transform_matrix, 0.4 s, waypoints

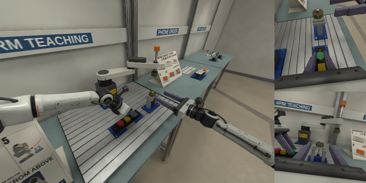R 606 -275 134, 85 52 -2, 52 -85 0, 79. L 591 -88 47, 31 -51 -80, -85 -53 1, 32. Base. Camera 156 -19 505, 81 -18 -56, -22 -98 0
right matrix: 0.013 0.524 0.852 0.606 0.010 -0.852 0.524 -0.275 1.000 0.002 -0.017 0.134; gripper: 0.079
left matrix: 0.430 -0.847 0.314 0.591 -0.678 -0.532 -0.507 -0.088 0.596 0.006 -0.803 0.047; gripper: 0.032
base: 0.000 0.000 0.000

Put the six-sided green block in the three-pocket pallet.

right gripper: 0.078
left matrix: 0.424 -0.851 0.310 0.591 -0.681 -0.525 -0.510 -0.087 0.597 0.005 -0.803 0.037; gripper: 0.000
